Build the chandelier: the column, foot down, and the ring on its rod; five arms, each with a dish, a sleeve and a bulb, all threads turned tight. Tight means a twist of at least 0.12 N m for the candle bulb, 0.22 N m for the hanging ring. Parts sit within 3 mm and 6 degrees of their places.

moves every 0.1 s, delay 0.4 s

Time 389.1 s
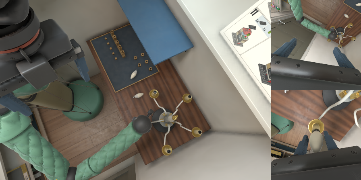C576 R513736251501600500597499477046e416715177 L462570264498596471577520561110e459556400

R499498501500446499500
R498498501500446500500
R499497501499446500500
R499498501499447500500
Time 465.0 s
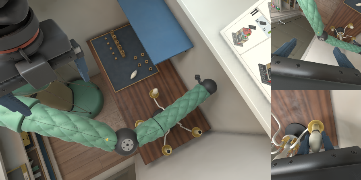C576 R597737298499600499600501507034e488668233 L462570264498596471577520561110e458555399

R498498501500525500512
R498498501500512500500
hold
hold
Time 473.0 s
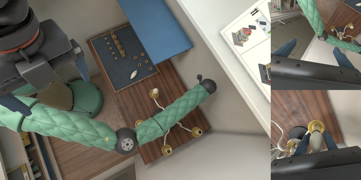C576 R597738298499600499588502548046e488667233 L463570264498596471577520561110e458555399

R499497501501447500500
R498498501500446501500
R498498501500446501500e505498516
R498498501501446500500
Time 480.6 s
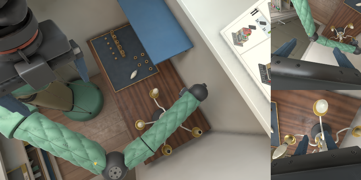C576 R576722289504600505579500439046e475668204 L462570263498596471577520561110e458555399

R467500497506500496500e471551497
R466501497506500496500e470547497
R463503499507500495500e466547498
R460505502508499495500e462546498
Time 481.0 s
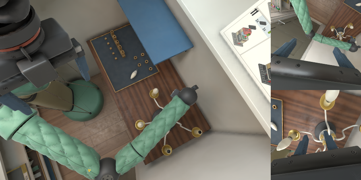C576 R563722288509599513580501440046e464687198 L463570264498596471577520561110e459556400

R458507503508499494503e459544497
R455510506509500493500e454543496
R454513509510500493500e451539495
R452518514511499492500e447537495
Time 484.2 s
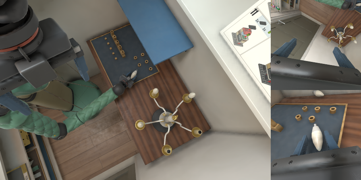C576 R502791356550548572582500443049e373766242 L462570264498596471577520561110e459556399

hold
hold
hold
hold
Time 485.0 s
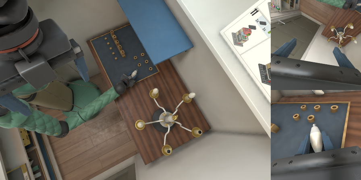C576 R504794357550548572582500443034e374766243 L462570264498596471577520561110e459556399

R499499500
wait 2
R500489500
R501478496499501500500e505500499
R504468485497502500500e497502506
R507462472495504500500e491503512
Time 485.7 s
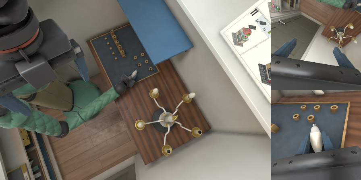C576 R504794357550548572582500443034e374766243 L462570264498596471577520561110e459556399

R509461464494505500500e488504520
R511461457492506500500e494503515
R511462456489504498500
R513462455485500494500
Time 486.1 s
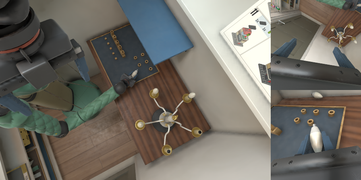C576 R505783352551550570581499441034e371767245 L463570264498596471577520561110e459556399

R514462454479494489500e535487455
R514463455473487485500e544479440
R515463455469482483500e550470433
R516463455465480482500e553460429
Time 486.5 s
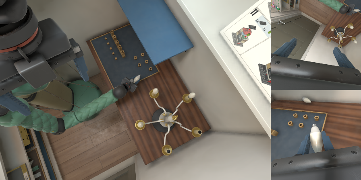C576 R511765331557559557577485438034e371766243 L462570264498596471577520561110e459556399

R515465456464478483500e553452430
R515467456464476485500e550446433
R516468453462474487500e547439436
R518469451461474488500e542434441
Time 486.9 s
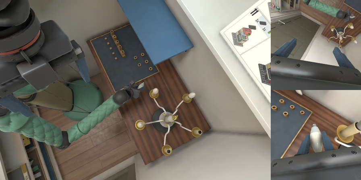C576 R518749310561567541579443475034e390754214 L463570263498596471577520561110e459556399

R518472449462474491500
R518475447463474493500
R517478448466477496500
R518479446468480497500
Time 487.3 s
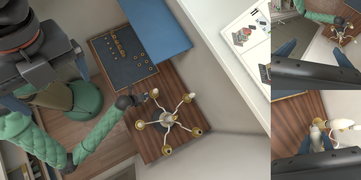C576 R525736289564573524562433540034e409728185 L463570264498596471577520561110e459556400

R518483445472485499500e508455475
R518486444478490501500e504462480
R519489444484497502500e501473485
R519493443489503501500e498481489
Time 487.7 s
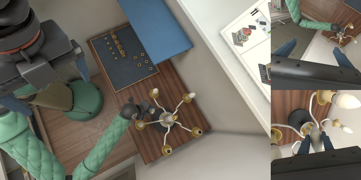C576 R534726265564577507534464587034e417702167 L463570264498596471577520561110e459556400

R520496444492506501500e498487493
R521500446493506501500e501490496
R522506449494505501500
R522509456495504500500
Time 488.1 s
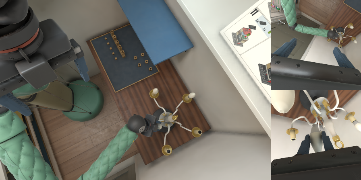C576 R543723239562578490529489595034e416687159 L462570264498596471577520561110e459556400

R520509468496503500500
R515508480
R508504491
hold
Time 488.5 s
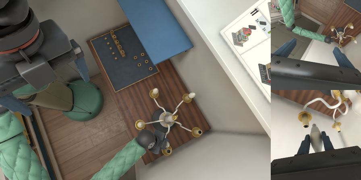C576 R552725219560578480535497594034e415683157 L463570264498596471577520561110e459556400

hold
hold
hold
R499498502
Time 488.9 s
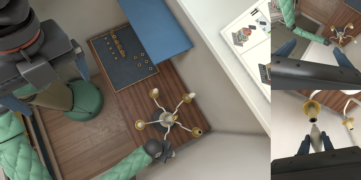C576 R558728210559577477537499593034e416684157 L463570264498596471577520561110e459556400

hold
hold
hold
hold
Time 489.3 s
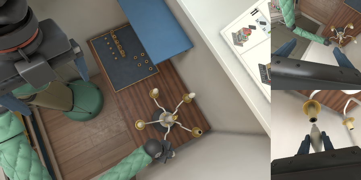C576 R557728210559577477537499593034e416684158 L462570264498596471577520561110e459556400

R497503501
R497509501500500501500
R498511501
R499508501
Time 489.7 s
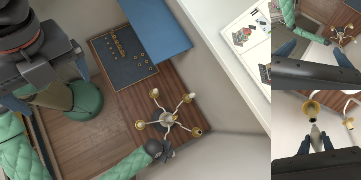C576 R558728211559577477537499593034e417684158 L463570264498596471577520561110e459556400

R499504501
hold
hold
hold
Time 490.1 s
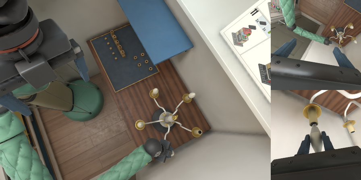C576 R557733211559578477537500593034e416686158 L462570264498596471577520561110e459556400

R498500502500500500512
hold
R499499501
hold
R498498500501500502500
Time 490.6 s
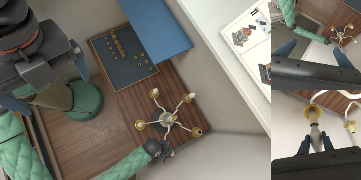C576 R557733211559578477537500593034e416686158 L462570264498596471577520561110e459556400

R498499500504500509500
R499499501507499516500
R499500502508497522500
R499501502509492526500
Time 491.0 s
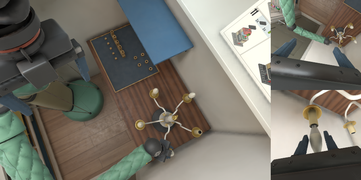C576 R557734211558579477537499593046e416686158 L463570264498596471577520561110e459556400

R498501503507479527500
R497500503504464526500
R496499502501455520500
R497498501499449513500
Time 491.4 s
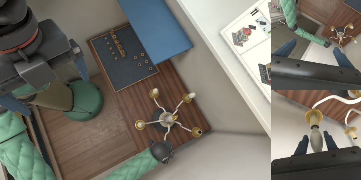C576 R557735211531594490532499595046e425686163 L462570264498596471577520561110e459556400

R497498500498447506500
R498498501499447501500e511493505
R498498501499447499500
R499498500499452498500
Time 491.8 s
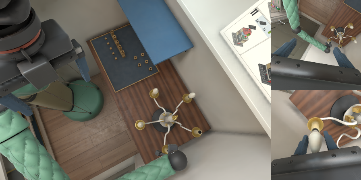C576 R557736211504600502478499598046e435684168 L463570264498596471577520561110e459556400

R499498501500461499500
R499498501500473500483
R499498501500486500500
R499498501500496500500
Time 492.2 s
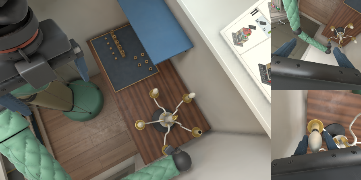C576 R556736211500600501415499552046e436680167 L462570264498596471577520561110e459556400

hold
hold
hold
hold
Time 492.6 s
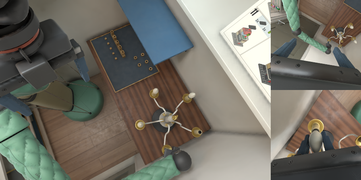C576 R557736211500600502402500520034e437679167 L463570264498596471577520561110e459556400

hold
R498498501500523500500
R498498501500546500500
R498498501500553501500
R499498501500556501500e506509509
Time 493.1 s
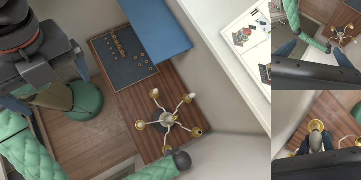C576 R556736211500600502402500521034e437679167 L462570264498596471577520561110e459556400

R499498500500555500500
R499498501500554500500
R498498501500555501500
R498498501500556501500
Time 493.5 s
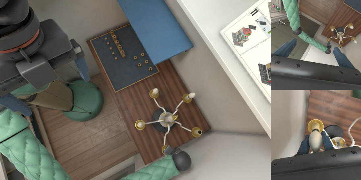C576 R556736211500600502435499576034e436682168 L462570264498596471577520561110e459556400

R499499501500556501500
R499499501500555501500e506512511
R499499501500554501500
R499499502500555501500
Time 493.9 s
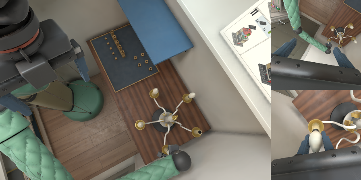C576 R556736211500600502513498599034e435686170 L462570264498596471577520561110e459556400

R498499502500556501500
R498499502500555500500e505514512
R499499502500554500500
R499499502500555501500
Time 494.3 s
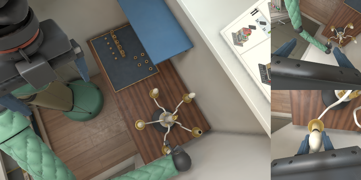C576 R556736211500600502583499556034e435691172 L462570264498596471577520561110e459556400

R498499502500555501500
R499499502500553501500e506515515
R498499502500541501500
R499499502500525500512
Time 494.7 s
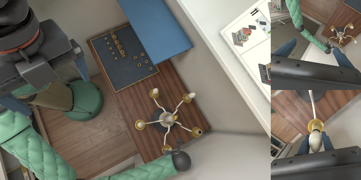C576 R556736211500600502594500466034e435697175 L462570264498596471577520561110e459556400

R499499502500512500500
hold
hold
R498497501500496500500
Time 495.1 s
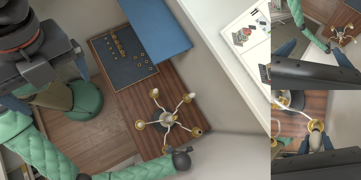C576 R556736211500600501558501418037e435702179 L463570264498596471577520561110e459556400

R498497501500476499500
R499498500500454499500
R499498500500444499500
R499497501500444499500e507485495
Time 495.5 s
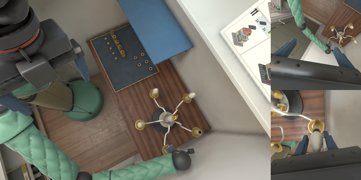C576 R556736211500600502555501417046e435702179 L463570264498596471577520561110e459556400

R498497501500445499500
R499497501500445499500
R498498501500445499500
R499498501500447499500
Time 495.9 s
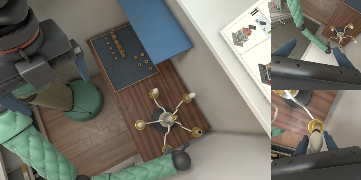C576 R556736211500600501595500470046e435696175 L462570264498596471577520561110e459556400

R499498501500447499500e508489500
R498498501500447499500
R499497501500446499500
R498498501500447500500
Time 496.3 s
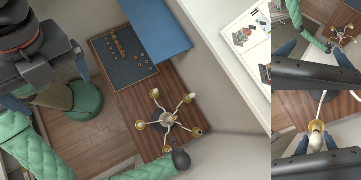C576 R556736211500600501580499560046e435690171 L462570264498596471577520561110e459556400

R499497501500446499500
R499497501500447499500
R498498501500454499500
R499498501500467499500
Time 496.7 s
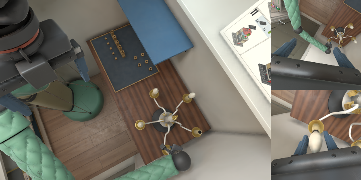C576 R556736211500600502510498600046e436685169 L462570264498596471577520561110e459556400

R499498501500482500483
R498498501500492500500
hold
hold
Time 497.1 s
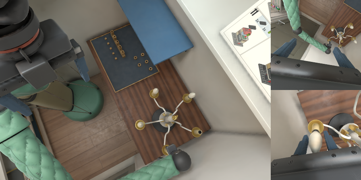C576 R556736211500600502450499586046e436683168 L463570264498596471577520561110e459556400

hold
hold
hold
hold
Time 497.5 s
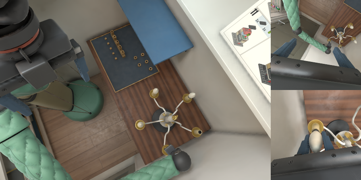C576 R556736211500600502440499580034e436682168 L462570264498596471577520561110e459556400

R499498501500523500500e507504507
R499498501500546501500
R499498501500554501500
R499498501500554501500
R498498501499555501500
R498498501499553501500e506511510
R499499501500555501500
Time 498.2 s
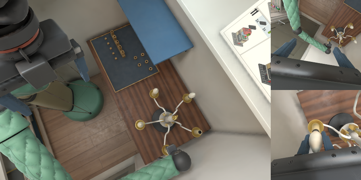C576 R556736211500600502480498598034e436684169 L462570264498596471577520561110e459556400

R499499501500555500500
R498499502500554500500
R498499502500554501500
R499499502500553501500e506513513
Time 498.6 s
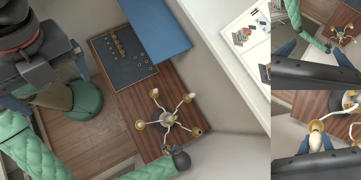C576 R556736211500600502568499574034e435689171 L462570264498596471577520561110e459556400

R499499502500555501500
R499499502500555501500
R499499502500555501500
R499499502500550500500e506515515
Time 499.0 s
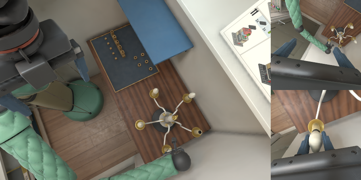C576 R556736211500600502599500511034e435694174 L462570264498596471577520561110e459556400

R498499501500534500500
R498498502500520500512
R499498502500509500500
hold
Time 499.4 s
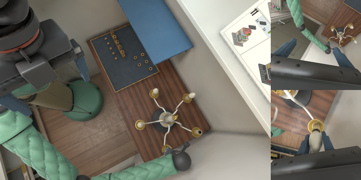C576 R556737211500600501569501428034e435700178 L463570264498596471577520561110e459556400

hold
R498498501500489500500
R498498500500466499500
R498497500500449499500
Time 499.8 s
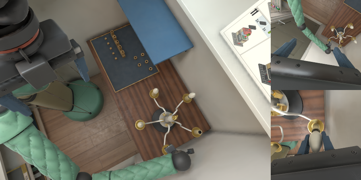C576 R556737211500600502554501416046e435702179 L462570264498596471577520561110e459556400

R499497501500444499500e508484495
R499497501500444499500
R499498501500446499500
R499498501500446499500
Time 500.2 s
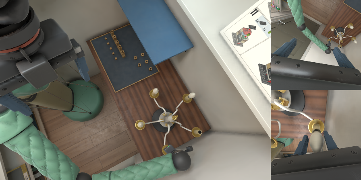C576 R556737211500600501580501439046e434699176 L463570264498596471577520561110e459556400

R499498501500446499500
R499497501500446499500
R498497501500446499500e508489500
R498497501500445499500
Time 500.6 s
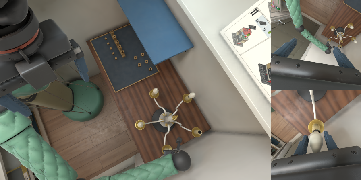C576 R556737211500600501598499520046e435692173 L462570264498596471577520561110e459556400

R498497501500446499500
R498499501500446499500
R499498501500446499500
R499497501500448499500
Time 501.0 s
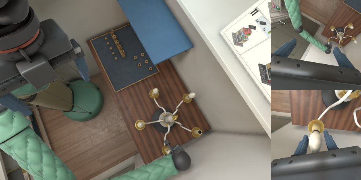C576 R556737211501600502542498591046e435687170 L462570264498596471577520561110e459556400

R499498501499459500500
R499498501500473500483
R499498501500487500500
hold
